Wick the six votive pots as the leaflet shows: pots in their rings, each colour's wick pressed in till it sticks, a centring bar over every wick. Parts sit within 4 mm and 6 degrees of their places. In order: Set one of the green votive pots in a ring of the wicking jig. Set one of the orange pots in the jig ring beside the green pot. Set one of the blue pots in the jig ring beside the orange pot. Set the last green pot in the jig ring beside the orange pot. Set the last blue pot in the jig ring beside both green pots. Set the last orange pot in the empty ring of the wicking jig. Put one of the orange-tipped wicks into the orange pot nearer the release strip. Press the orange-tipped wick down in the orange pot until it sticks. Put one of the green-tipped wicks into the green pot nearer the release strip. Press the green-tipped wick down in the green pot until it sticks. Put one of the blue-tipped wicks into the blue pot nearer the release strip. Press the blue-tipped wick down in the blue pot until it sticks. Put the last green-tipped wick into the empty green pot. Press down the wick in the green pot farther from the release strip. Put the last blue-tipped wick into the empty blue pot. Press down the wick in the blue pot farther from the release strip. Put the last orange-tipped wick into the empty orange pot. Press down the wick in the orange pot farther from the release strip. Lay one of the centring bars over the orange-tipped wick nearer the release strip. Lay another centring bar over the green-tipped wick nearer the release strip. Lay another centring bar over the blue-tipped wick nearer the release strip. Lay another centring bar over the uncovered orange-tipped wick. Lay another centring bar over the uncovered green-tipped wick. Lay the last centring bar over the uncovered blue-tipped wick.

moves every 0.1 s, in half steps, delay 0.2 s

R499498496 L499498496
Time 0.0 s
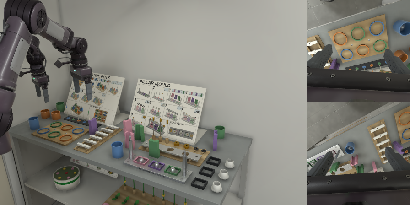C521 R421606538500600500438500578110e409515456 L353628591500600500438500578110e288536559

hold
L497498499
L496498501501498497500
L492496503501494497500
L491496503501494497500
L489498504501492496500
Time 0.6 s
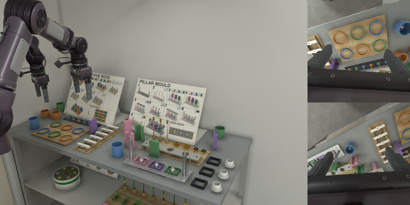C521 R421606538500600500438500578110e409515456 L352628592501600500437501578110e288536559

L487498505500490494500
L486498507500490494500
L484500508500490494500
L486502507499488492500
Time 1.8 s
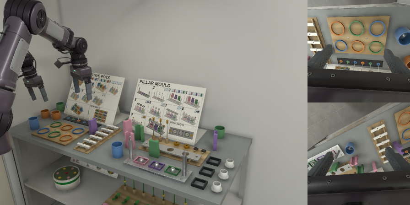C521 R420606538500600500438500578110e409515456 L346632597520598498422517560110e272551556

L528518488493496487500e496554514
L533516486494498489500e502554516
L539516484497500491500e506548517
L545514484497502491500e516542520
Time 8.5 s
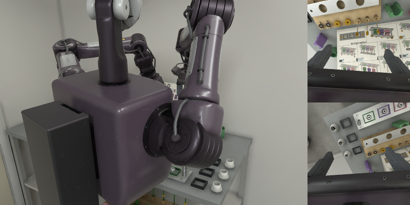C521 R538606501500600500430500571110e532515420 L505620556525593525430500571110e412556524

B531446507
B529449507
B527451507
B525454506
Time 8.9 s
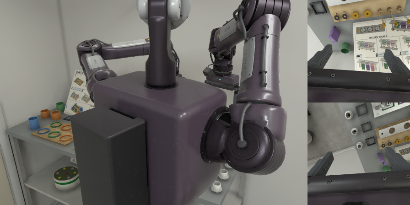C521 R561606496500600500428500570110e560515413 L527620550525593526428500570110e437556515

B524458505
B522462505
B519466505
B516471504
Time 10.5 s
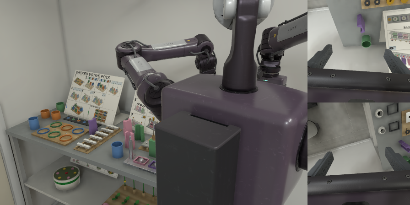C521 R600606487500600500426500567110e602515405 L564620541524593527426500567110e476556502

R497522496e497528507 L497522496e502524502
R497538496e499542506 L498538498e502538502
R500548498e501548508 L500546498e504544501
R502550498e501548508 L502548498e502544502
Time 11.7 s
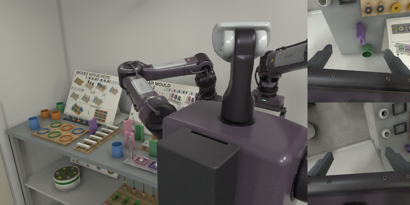C521 R600624487500600500426500567110e602534405 L564638541524593527426500567110e477574502

hold
L508510513500494500470
L516522532502488500500
L524534546502482500500
L531540560502476500500
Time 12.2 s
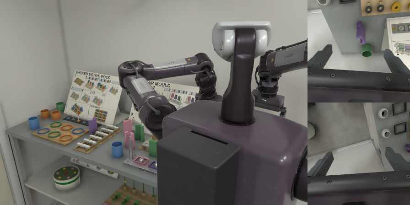C521 R600624487500600500426500567110e602533405 L565639542524593527424500565110e478574503

L534544567502474498500
L537548571502474498500e574504517
L535548573502472500500e584510516
L535546573504472499500e590518513
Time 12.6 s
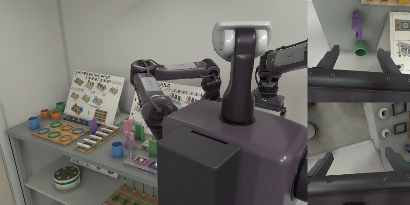C521 R600624487500600500426500567110e602533405 L571648555519593531415500552080e489574507

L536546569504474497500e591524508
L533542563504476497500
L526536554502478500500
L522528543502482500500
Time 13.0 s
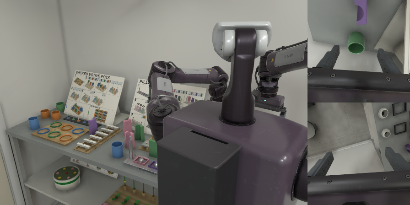C521 R600624487500600500426500567110e602533405 L578659572513593535406500533080e508577510

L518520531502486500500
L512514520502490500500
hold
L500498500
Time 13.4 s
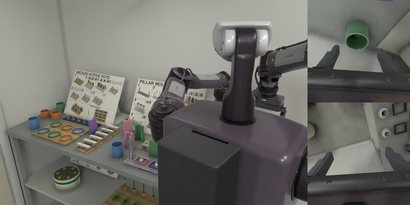C521 R600624487500600500426500567110e602533405 L584666583507592537402500520080e523584509

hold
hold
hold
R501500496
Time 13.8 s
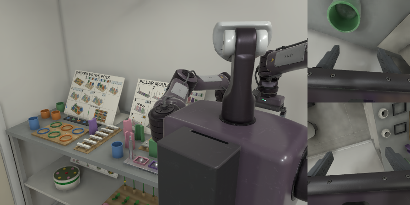C521 R600624487500600500426500567110e602533405 L584667584507592538402500518080e526585509

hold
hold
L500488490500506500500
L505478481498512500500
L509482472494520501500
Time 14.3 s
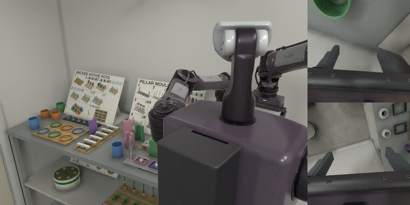C521 R600624487500600500426500567110e602533405 L584667584507592538402500518080e526585509

L512492463492528501500
L513498459490534504500
L515498457490536504500
L515498457491536506500e510490496
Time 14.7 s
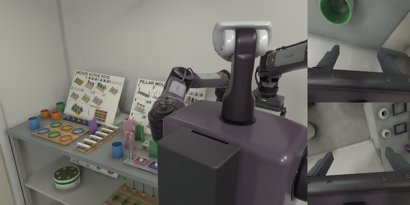C521 R600624487500600500426500567110e602533405 L586665579512594533405500532080e522582509

L515498457493536505500e511488496
L515498457493534505500
L511498459493532505500
L510500464495528505500
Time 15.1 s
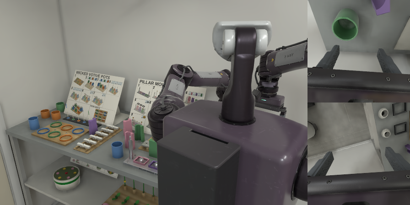C521 R600624487500600500426500567110e602533405 L590665571516596523418500557080e521579509

L509504470495524505500
L506510477497516505500
L503516485498510502500
L501512492
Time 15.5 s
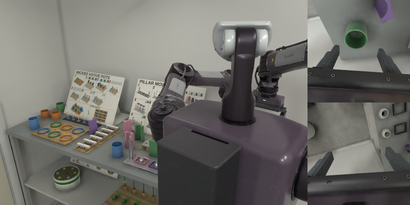C521 R600624487500600500426500567110e602533405 L592665563517597515433500574080e523578508

hold
L499498496500500500500
hold
hold
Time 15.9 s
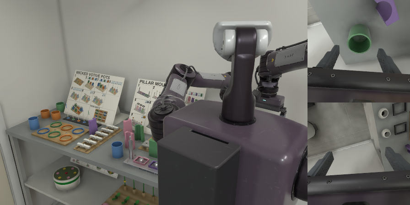C521 R600624487500600500426500567110e602533405 L593668562516598513436500577080e524579508

L499512496
L497530496
L497540496
L498540498
L499532496
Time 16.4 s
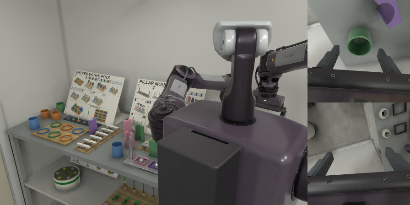C521 R600624487500600500426500567110e602533405 L593671562516598513436500577080e524581508

L499522496
L499510496
hold
hold
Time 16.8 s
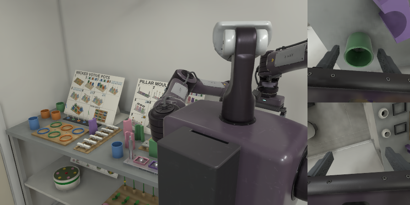C521 R600624487500600500426500567110e602533405 L593679562516598513436500577080e525585509

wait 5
L499496496500500500466
hold
hold
hold
hold
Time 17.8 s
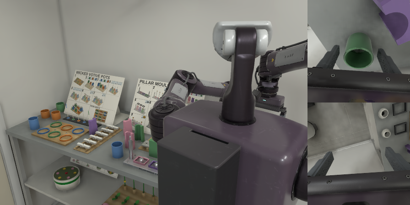C521 R600624487500600500426500567110e602533405 L593679562516598513436500577080e525586509

hold
hold
hold
L497490496
L497470496
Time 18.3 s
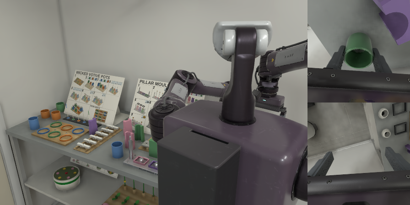C521 R600624487500600500426500567110e602533405 L593679562516598513436500577055e525586509

L499448496e501472496
L496428490
L490418479500502500500
L481418463500506500500
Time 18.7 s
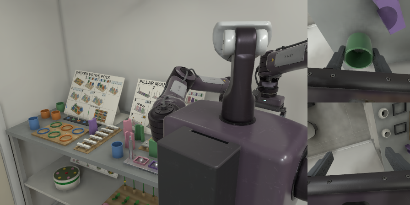C521 R600624487500600500426500567110e602533405 L593672562516598513436500577055e524582509

L470430446500510502500
L462448432500512500500e437466497
L458464422500512500500
L458478422498512500500
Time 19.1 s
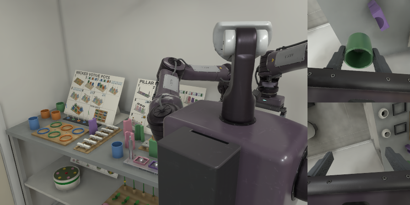C521 R600624487500600500426500567110e602533405 L588656553517598513440500580055e514573508

L463484429498510500500
L469490440500508502500
L477492451500508502500
L483492462500506500500
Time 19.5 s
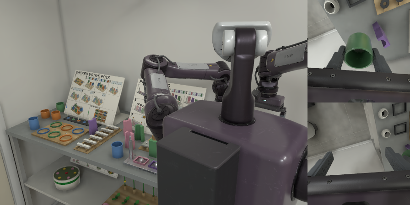C521 R600624487500600500426500567110e602533405 L579651537518598511447500585055e498570507

L488494476
L494496487498502500500
L499498494
hold
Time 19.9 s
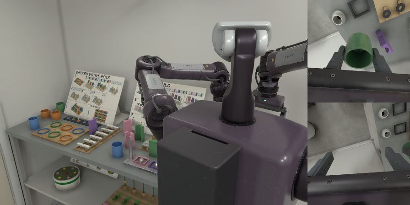C521 R600624487500600500426500567110e602533405 L576650531518598511450500587055e492570506

hold
hold
hold
R499492496e499498506 L499492496e504490499
R499482496e499488506 L500480498e504478499
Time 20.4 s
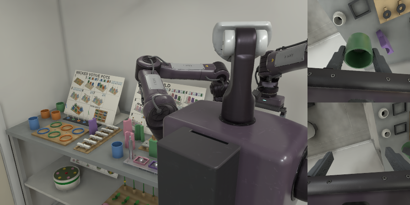C521 R600624487500600500426500567110e602533405 L576650531518598510451500587055e492570506

R499470496e499476508 L500468498e504468501
R499458496e499466506 L499458496e504462501
R501450496e499462504 L499448496e504458501
R501448496e497462505 L499446496e504456499
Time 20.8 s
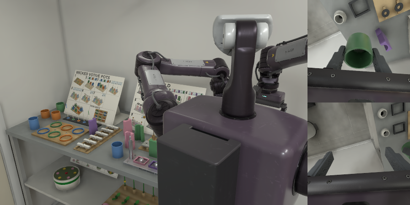C521 R600619487500600500426500567110e602530405 L576645531518598510451500587055e492566506

R500454498e497464507 L499452496e504458501
R500458498e499464508 L501458496e504460501
R501460496e501464508 L502458498e504460501
R501458496e501464506 L500458498e504460501
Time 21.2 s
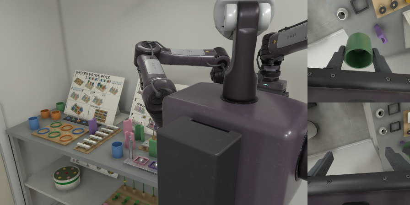C521 R600608487500600500426500567110e602520404 L576635531518598510451500587055e492556506

R499458496e499464506 L499456496e504460501
R499458496e499464506 L499456496e504460501
R499460496e499464506 L499458496e504460501
R499460496e499464508 L499460496e504460501
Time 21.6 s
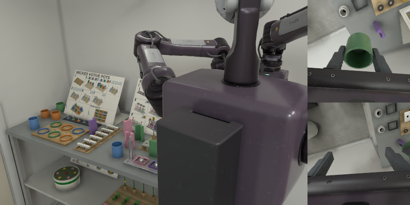C521 R600599487500600500426500567110e602511404 L576626531518598510451500587055e492547506

R501458496e499464508 L499458496e504460501
R501458496e499464506 L499456496e504460501
R499458496e499466506 L501458496e504460501
R499462496e501468508 L501462496e506462501
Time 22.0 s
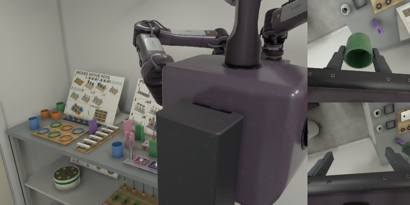C521 R600590487500600500426500567110e602502404 L576617531518598510451500587055e492538506

R499472496e504470511 L499470496e507466503
R501484496e502482510 L500482498e505478503
hold
R499500496
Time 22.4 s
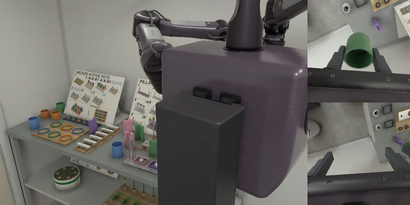C521 R600583487500600500426500567110e602494405 L576610531518598510451500587055e492530506

L499496496502500500500
hold
hold
B500501500
